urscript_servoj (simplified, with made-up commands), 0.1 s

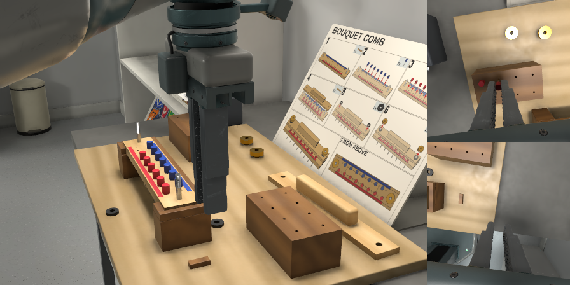R joints 138 73 -122 120 -72 96 -135, 453 -431 184, 0 0 -100, -2 -100 0, 18. L joints 120 24 -124 92 -62 70 -126, 642 139 123, 0 0 -100, -2 -100 0, 11. Torso joints 622. Camera 273 -921 441, 33 88 -35, 93 -37 -3
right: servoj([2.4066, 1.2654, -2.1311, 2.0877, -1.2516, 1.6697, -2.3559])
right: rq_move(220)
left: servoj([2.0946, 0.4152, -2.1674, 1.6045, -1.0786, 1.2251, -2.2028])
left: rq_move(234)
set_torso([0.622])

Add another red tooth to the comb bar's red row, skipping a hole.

right: servoj([2.4067, 1.2664, -2.1313, 2.0876, -1.2522, 1.6697, -2.3567])
left: servoj([2.1834, 0.3968, -2.1324, 1.6175, -1.0032, 1.2948, -2.1821])
left: rq_move(255)
